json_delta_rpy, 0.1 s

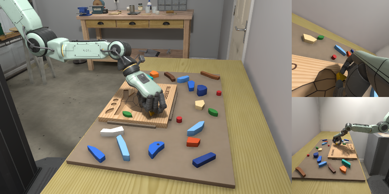R 711 -202 46, 4 -3 -100, 76 -65 4, 10, tips 22 35 129, 24 75 131, 8 54 76, -14 52 67. Base. Camera 747 -948 509, -7 88 -47, 100 6 -4

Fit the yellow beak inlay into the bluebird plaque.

{"arm": {"position": {"x": -0.5, "y": 0.7, "z": -1.2}, "grip": 0.00}}
